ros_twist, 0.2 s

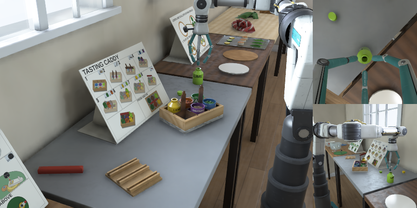R 372 -593 119, 1 0 -100, -7 -100 0, 43, tips 0 -28 199, 24 14 199, -24 14 200. Base. Camera 321 1087 693, 14 -89 -44, -99 -16 0

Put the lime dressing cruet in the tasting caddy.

twist: {linear: {x: 0.001, y: 0.001, z: -0.063}, angular: {x: 0.00, y: 0.00, z: 0.00}}
gripper: {position: 0.043}
thumb: {thumb_x: 0.000, thumb_y: 0.000, thumb_z: 0.000}
index: {index_x: 0.000, index_y: 0.000, index_z: 0.000}
middle: {middle_x: 0.000, middle_y: 0.000, middle_z: 0.000}
cmd_vel: {linear: {x: 0.000, y: 0.000}, angular: {z: 0.00}}
